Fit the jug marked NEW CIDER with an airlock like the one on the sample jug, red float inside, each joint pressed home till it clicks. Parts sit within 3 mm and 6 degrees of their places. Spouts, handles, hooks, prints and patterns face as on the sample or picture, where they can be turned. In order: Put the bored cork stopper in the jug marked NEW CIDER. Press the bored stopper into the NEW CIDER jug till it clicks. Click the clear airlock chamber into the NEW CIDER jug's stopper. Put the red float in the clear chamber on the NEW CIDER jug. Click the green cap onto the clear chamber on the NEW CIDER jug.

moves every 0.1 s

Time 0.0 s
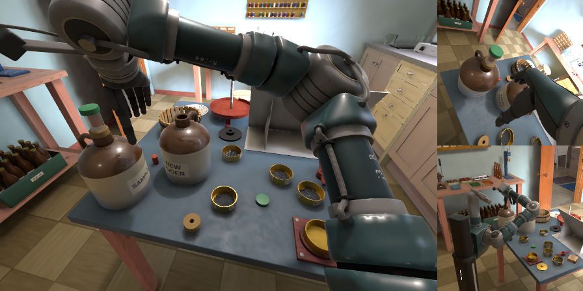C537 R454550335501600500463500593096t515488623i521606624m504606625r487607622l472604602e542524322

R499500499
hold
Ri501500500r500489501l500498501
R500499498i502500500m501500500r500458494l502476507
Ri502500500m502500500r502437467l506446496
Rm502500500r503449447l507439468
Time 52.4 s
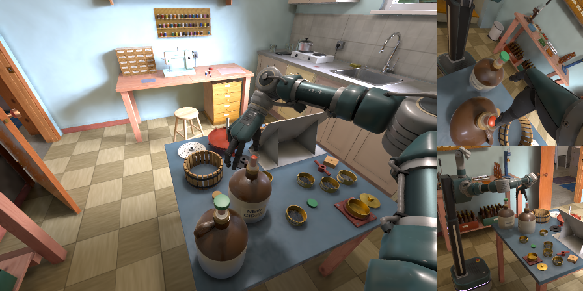C537 R521590356500600500427500431096t516489623i523600626m506605626r490541566l479539560e586538311

R514491499t499511501i500492499m500489499
R524494501t500512501i500493499m500489500
R536499503500503500500t500506500i500499499m500499500
R544504505500507500500t500505500i500499500m500497500r500500499l500500499
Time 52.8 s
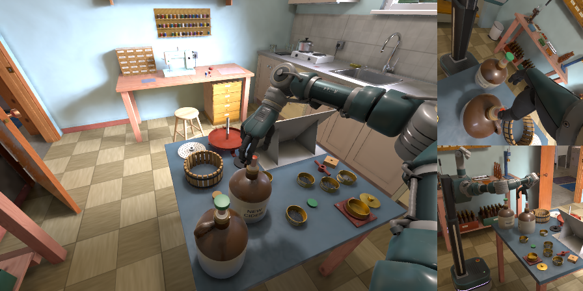C537 R532588357500600501426500433078t515501625i523593625m506595625r490541566l479539560e590539308

R548512507500511500500t500500499i500498500r500500501l501500500
R548520508500513500500t500503500i500496500m500495500
R545527508499515500500t500501500i500499500m500499500r500500501e517513486
R543531509500516499500t500506500i500497500m500497500r500500498l500500499e515513487
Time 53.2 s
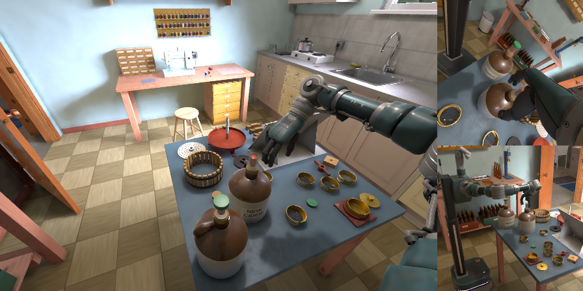C537 R551597361499600500414499449072t515504625i523590625m506592625r490540566l479539560e598544302

R540534509500518499500t500501500i500499500r500499500l499500500e513514489
R539537508500518500500t500503500i500498500r500499500e512516489
R537538508500519500500t500499500i501500500m500499500r500500501e509514492
R535539508501519500500l501500500e508515493
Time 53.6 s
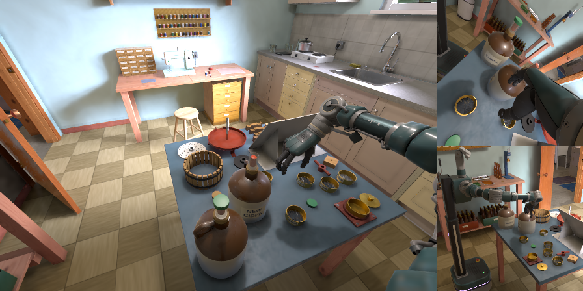C537 R567613365500600499404500473068t515506624i524588625m506589625r490540566l478539560e603550297

R534540507501519499500e507516494
R534541506501518499500
R534542505500518500500
R533542504501518500500
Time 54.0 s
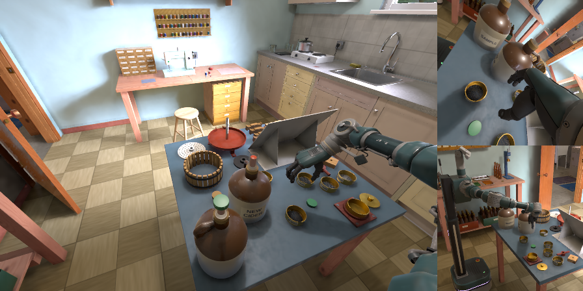C537 R582630368500600499400500499068t515505624i524588625m506589625r490540566l479539560e606556295

R532543503501517500500
R532542502501516500500
R530540500500514499500
R527536499500511499500
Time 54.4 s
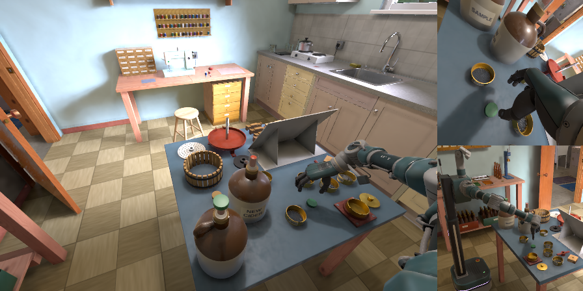C537 R594648369500600499402500521068t515505624i524588625m506589625r490540566l479539560e604561296

R522530498501508499500
R518523497501505500500
R512514497
R506508498
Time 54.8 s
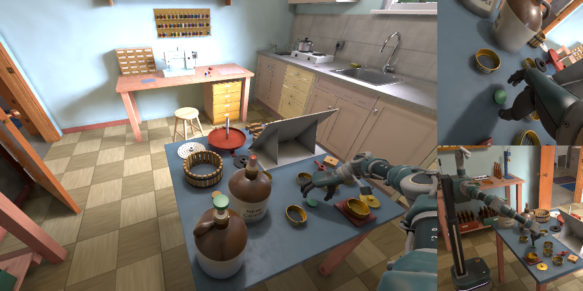C537 R601657368500600500404500527068t515505624i524588625m506589625r490540566l479539560e601568299

R501503498
hold
hold
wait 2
R499498497
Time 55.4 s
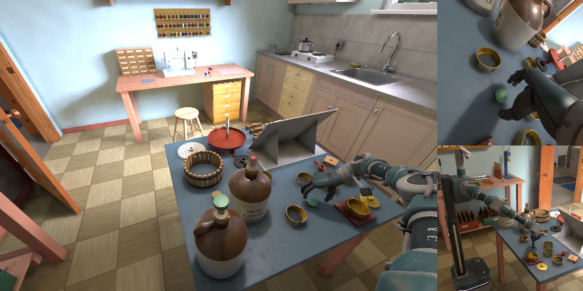C537 R602658368500600500404500526068t515505624i524588625m506589625r490540566l479539560e601569300

hold
hold
hold
R496503497t500502500i499497500m500497500
R495509496t500505500i499495500m500495500
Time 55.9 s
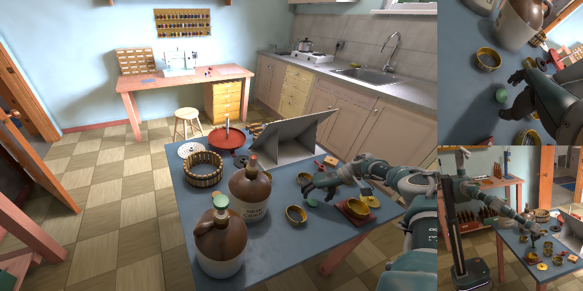C537 R602658368500600500404500526068t515505624i524588625m506589625r490540566l479539560e601569299

R494512496i500495500m500495500
R496512496t500504500i500495500m500495500
R497510497t500504500i500495500m500495500
R498508498t500504500i500495500m500495500
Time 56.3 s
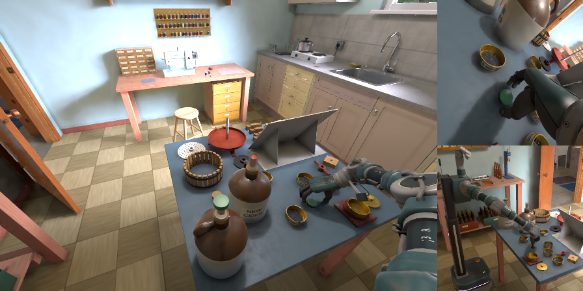C537 R600664367500600500404500526056t515511624i524581625m506582625r490540566l479539560e599571300

R498504499t500504500i500495500m500495500
R498502498t500504500i500495500m500495500
Rt500504500i500495500m500495500
Rt500504500i500495500m500495500
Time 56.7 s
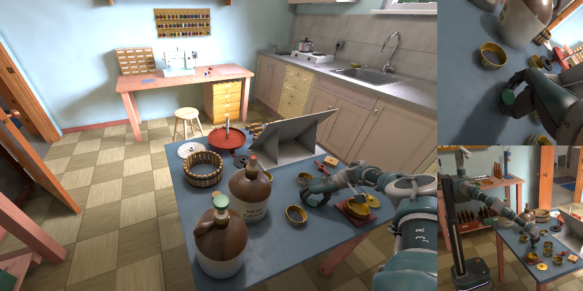C537 R600665367500600500404500526045t515516624i524575625m506576625r490540566l479539560e599573301

Rt500504500i500495500m500495500
Rt500504500i500495500m500495500
Rt500504500i500495500m500495500
R499497498t499500500i500495500m501500500
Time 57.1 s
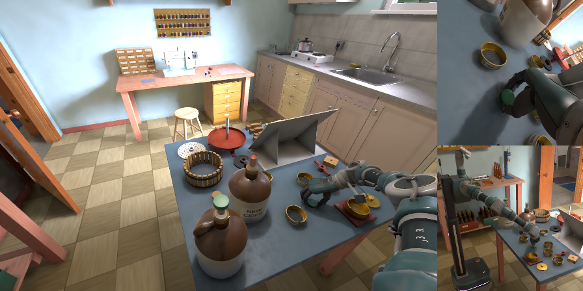C537 R600665367500600500404500526037t515518625i524569626m506571626r490540566l479539560e599573301

R498493498t500509499i500496499m500497499r500500499
R496487498t502526494i499490497m500489496r500500497l500500498
R489478498t504540486i498483494m499482493
R481469499t505541483i497481493m499480491r500500497l501500497
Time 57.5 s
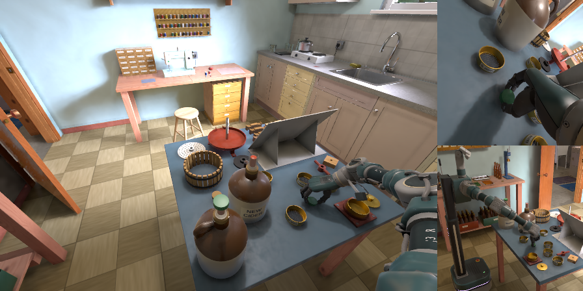C537 R599661367500600500404500526033t515521624i524568625m506570625r490540564l479539558e601569299

R473460499t505541483i497478493m499478491r500500497
R469455499500498500500m499477491r500500497l501500498
R468452499500496500500r500500497l500500498
R469452499499495501500r500500497l500500498
